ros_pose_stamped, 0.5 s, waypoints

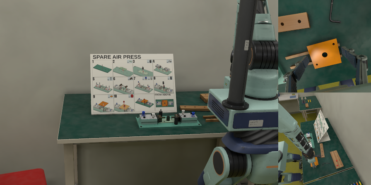R 332 -52 26, 1 0 -100, 1 -100 0, 112. Base. Camera -1107 630 649, 93 -15 -33, -15 -99 3
pose: {position: {x: 0.3318, y: -0.0520, z: 0.0257}, orientation: {x: -1.000, y: -0.003, z: -0.003, w: 0.002}}
gripper: {position: 0.1124}
base: {forward: 0.0000, left: 0.0000, turn_left: 0.000}

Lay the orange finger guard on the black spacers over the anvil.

pose: {position: {x: 0.3313, y: -0.0521, z: 0.0257}, orientation: {x: -1.000, y: -0.002, z: -0.004, w: 0.002}}
gripper: {position: 0.0844}
base: {forward: 0.0000, left: -0.0001, turn_left: 0.000}
